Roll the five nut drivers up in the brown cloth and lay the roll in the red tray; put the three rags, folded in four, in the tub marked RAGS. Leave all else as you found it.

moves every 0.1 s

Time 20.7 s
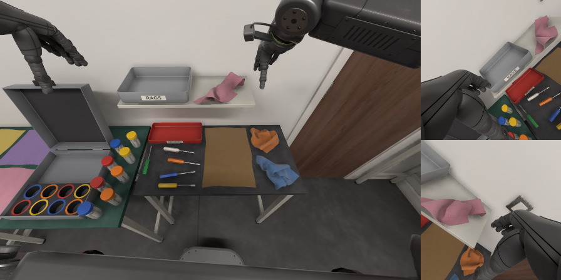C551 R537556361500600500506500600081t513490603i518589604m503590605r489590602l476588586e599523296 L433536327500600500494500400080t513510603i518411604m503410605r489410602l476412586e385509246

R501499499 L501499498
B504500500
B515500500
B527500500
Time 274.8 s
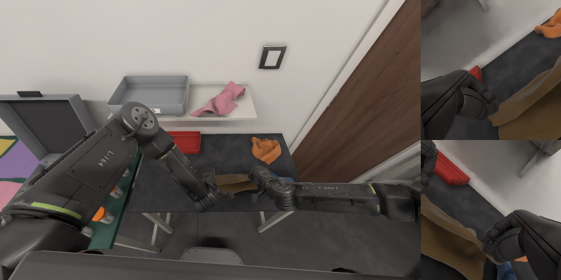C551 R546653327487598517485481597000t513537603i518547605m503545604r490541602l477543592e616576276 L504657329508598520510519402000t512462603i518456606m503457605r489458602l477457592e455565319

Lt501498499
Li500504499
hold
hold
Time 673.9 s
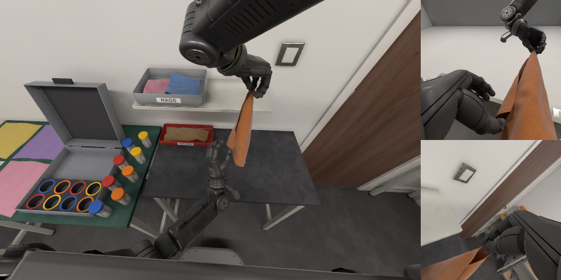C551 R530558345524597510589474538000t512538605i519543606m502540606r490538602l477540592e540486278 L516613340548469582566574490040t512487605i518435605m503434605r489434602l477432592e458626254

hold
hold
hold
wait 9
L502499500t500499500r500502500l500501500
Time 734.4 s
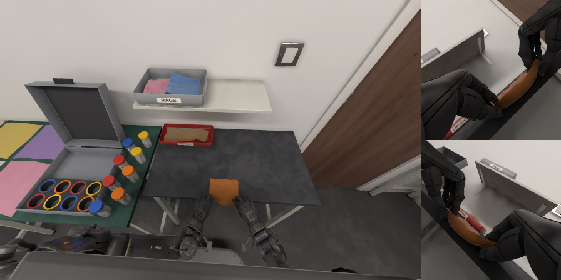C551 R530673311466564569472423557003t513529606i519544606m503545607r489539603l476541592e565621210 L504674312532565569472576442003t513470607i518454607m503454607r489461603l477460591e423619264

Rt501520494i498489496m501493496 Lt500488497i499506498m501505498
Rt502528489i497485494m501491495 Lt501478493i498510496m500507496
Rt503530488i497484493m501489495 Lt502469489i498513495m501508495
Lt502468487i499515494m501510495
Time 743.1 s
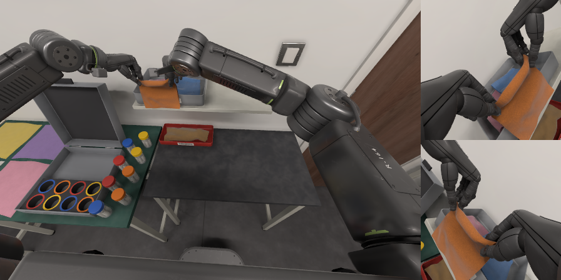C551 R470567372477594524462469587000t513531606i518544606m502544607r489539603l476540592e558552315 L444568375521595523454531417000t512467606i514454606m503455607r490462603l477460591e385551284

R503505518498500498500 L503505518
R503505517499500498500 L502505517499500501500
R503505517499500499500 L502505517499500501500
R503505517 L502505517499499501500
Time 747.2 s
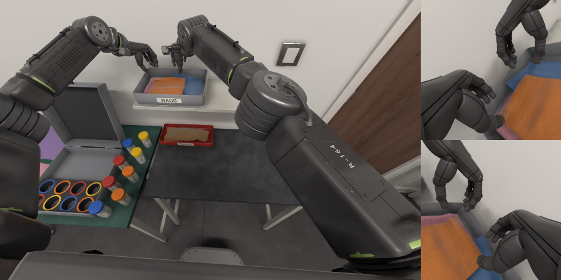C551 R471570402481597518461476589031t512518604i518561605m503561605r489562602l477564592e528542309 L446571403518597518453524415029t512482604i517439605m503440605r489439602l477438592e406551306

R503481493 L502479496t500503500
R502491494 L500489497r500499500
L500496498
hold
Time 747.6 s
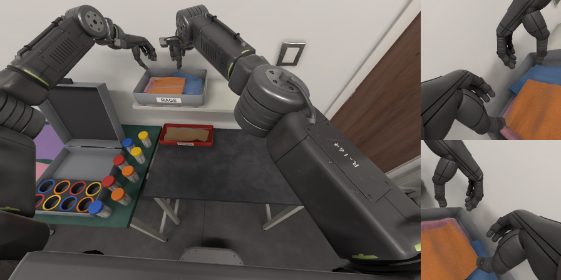C551 R471565401481597518461476589036t512515604i518564605m503564605r489564602l477566592e527540308 L446566402518597518453524415036t512485604i517436605m503437605r489436602l477435592e406547306

hold
hold
R503499495
L502499497
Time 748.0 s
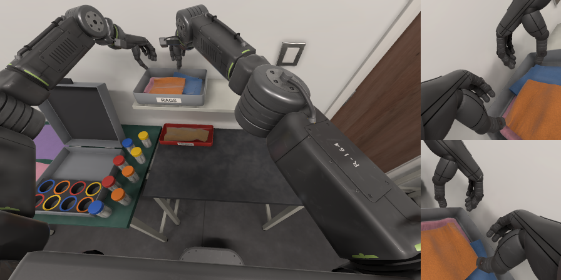C551 R471565401481597518460476589036t512515604i518564605m503564605r489564602l477566592e527540308 L446566402518597518453524415036t512485604i517436605m503437605r489436602l477435592e406548306

L503498497
hold
hold
hold
R507497487499501500500t500496500i500504500m500504500r500504500l500504500 L499498488498499502500t500504500i500496500m500496500r500496500l500496500
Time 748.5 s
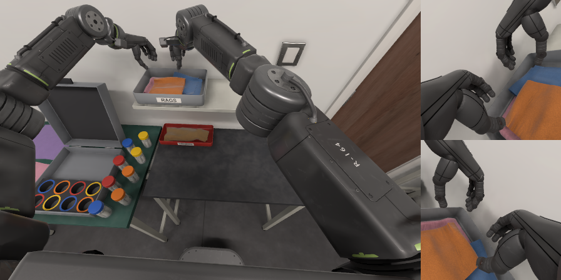C551 R471565401481597518460476589036t512515604i518564605m503564605r489564602l477566592e528540309 L446566402518597518453524415036t512485604i517436605m503437605r489436602l477435592e406547306

R512497477498503499500 L497498479497498503500
R518498468496504499500t500496500i500504500m500504500l500504500e559497513 L495497471496497504500t500504500m500496500r500496500l500496500
R521498462495504499500t500494500i500505500m500505500r500505500l500503500 L495495466495497504500t500506500i500495500m500494500r500495500l500495500
R521497459494504498500t500496500i500503500m500503500r500503500l500503500 L493495463494496505500t500504500i500497500m500496500r500497500
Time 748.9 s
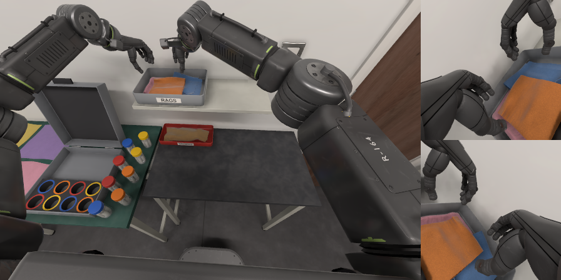C551 R476564392482597516464479591046t512510604i518569605m503569605r489569602l477571592e547539313 L444565393513598514455519413045t512490604i517432605m503432605r489431602l477429592e399546301

R520497458494504498500t500493500i500507500m500507500r500507500l500504500 L491495462494496505500t500507500i500493500m500493500r500493500l501496499
R518497464494503498500 L492496467495496504500l500496499
R512498478496502499500l500503499 L495498479496498503500
R506499490l500503499
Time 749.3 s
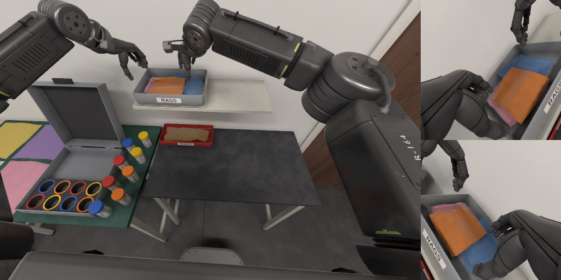C551 R482564380485598511468484593058t512504604i518575605m503575605r489575602l477575592e560537314 L441564383508599509458512410058t512496604i517425605m503425605r489425602l477423591e394545295

hold
hold
hold
hold
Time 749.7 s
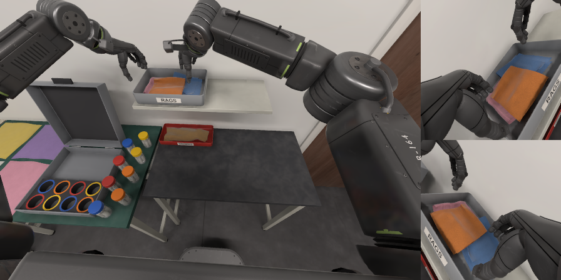C551 R482564380485598510468486594059t512504604i518575605m503575605r489576602l477578591e560537313 L441564382507599508458510410059t512496604i517425605m503425605r489424602l477423591e394545295

hold
R502498497
R502498497
hold
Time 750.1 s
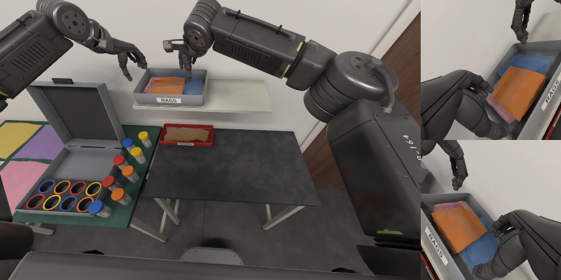C551 R482563379485598510468486594059t512504604i518575605m503575605r489576602l477578591e560537313 L441564382507599508458510410059t512496604i517425605m503425605r489424602l477423591e394545295

R502499498
hold
hold
R512500482501500501500t500498500i500502500m500502500r501502500l500501500 L500499489502500499500t500502500i500499500m500499500r500499500l500499500
R522501466503501502500e538499495 L499499480503500498500i500498500m500498500r500498500l500498499
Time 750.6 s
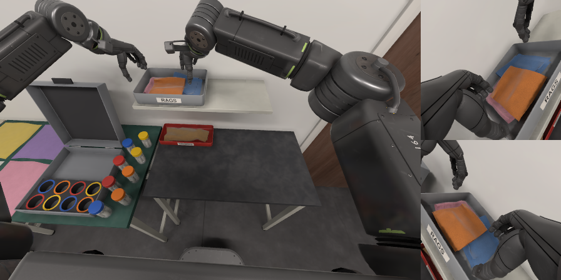C551 R484564376485598511468485594061t512503604i518576605m503576605r489577602l477578591e563537313 L441564380508599509458511410060t512497604i517424605m503424605r489424602l477423591e393545294

R530502455504501502500t500497500i500503500m500503500r500503500l500502499e550499491 L498499473504500497500
R532502452503501503500i500501500m500501500 L499499471504500497500t501502500i500498500m500498500r500498500
R533503455503501503500t500497500i500502500m500502500r500502500l500503499 L498501472504500497500
R534505460503501503500 L498502474504501496500t500502500i500498500m500498500r500498500l499496499
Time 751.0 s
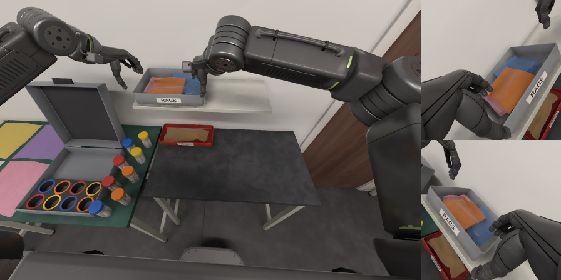C551 R495564361481597517470478593066t512500604i518579605m503578605r489579602l477579590e580537310 L440564371512598515458518411064t513499604i517422605m503422605r489422602l477423591e386547286

R535506466503501502500t500498500i500503500m500503500r500502500l499504498 L498503475504501496500t500502500
R536506469502501502500i500502500r500502500 L499503475504501497500t500502500i500498500m500498500r500498500l499496498
R538507472502502501500t500498500i500502500r500502500e538504479 L499503476504500497500l500498499
R539508473501503501500m500502500r500502500l500503499 L499503476503500497500t500502500i500498500m501498500r500498500l500498499
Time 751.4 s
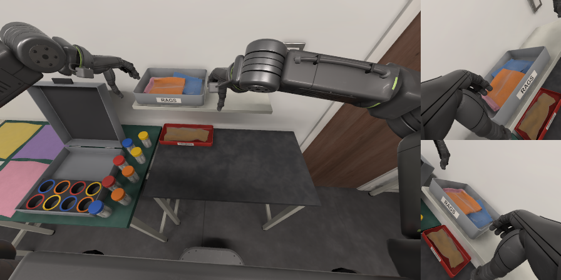C551 R508567351479596521473474593071t512498604i518581605m503581605r490581602l477579590e595540303 L439566363516597520459525412068t513501604i518420605m503420605r489420602l477419589e381548276

R540511475501503500500i500501500 L499504477503500497500
R540513476501503500500t501499500i500502500r500502500l500504498 L500505478504501497500t500502500i500498500m500498500r500498500
R541516478502503500500i500501500 L500507479504501497500
R541518478502503500500t500498500i500501500m500501500r500502500 L501508479504501497500t500501500i500498500m500498500r500498500l500499500
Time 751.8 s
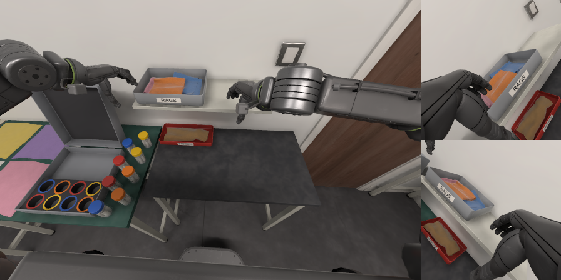C551 R522572343480595524477471593074t513496604i518583605m503582605r490583602l477582589e608543294 L439568356519595525459531414072t513504604i518418605m503418605r489418602l477418589e377549267

R542521479502503500500r500501500 L502511479503500497500t500501500i500499500
R543523480501503500500i500501500m500502500r500501500l499503499 L502513479503500497500t500502500i500499500m500498500r500498500l500498499
R544525481501503500500 L503515480504500497500i500499500
R544526483502503501500t500499500i500501500m500502500r500501500e529510451 L503517481504501497500t500502500i500498500m500498500r500498500
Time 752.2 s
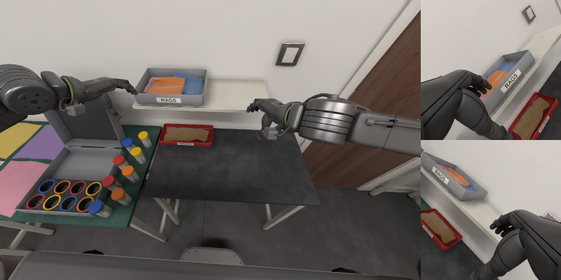C551 R537580337480594527480469593077t512495604i518584605m503584605r489584602l477584588e621549279 L439573349523593529461536416076t513506604i518416605m503416605r489416602l477417588e375549259

R545527485502503501500i500501500r500501500 L504519481504501497500t500501500i500499500
R545529486502503500500t500499500i500501500r500502500l500501499 L504520481504501497500t500501500i500499500m500498500l500498499
R546531487502503500500i500501500 L505521482504500497500
R545530489502503500500 L505520484503500497500
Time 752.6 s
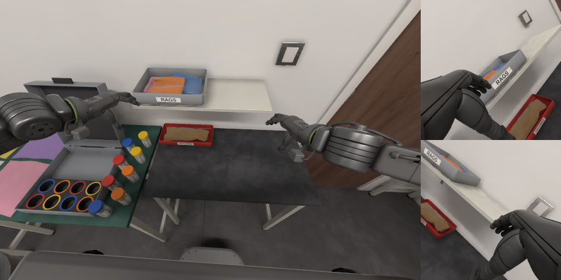C551 R553590332480593531484466593079t512493604i518585605m503585605r489586602l476585587e629552260 L441580343526590534462542418079t512507604i518415605m503415605r489415602l477416588e374549251

R531521493 L503514489502501498500
R515510496 L502507494
hold
hold
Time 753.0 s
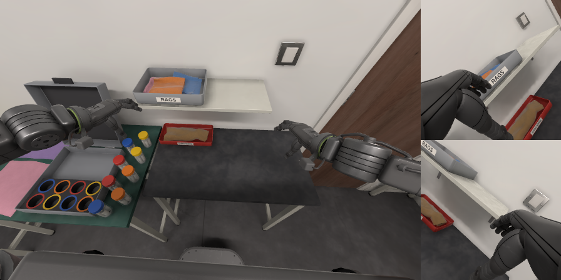C551 R559594331481593532485465593079t512493604i518586605m503585605r489586602l476585587e631553251 L441582342528589535461544419079t512507604i518415605m503414605r489415602l477415588e373549249

hold
hold
R501499498
L499499498
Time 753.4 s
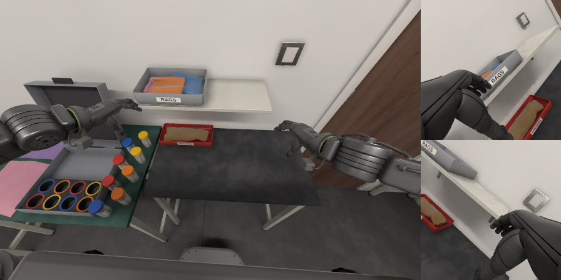C551 R559594331481593532485465593079t512493604i518586605m503585605r489586602l476585587e631553251 L441582341528590535461544419079t512507604i518415605m503414605r489415602l477415588e373549249

hold
hold
hold
L500499499
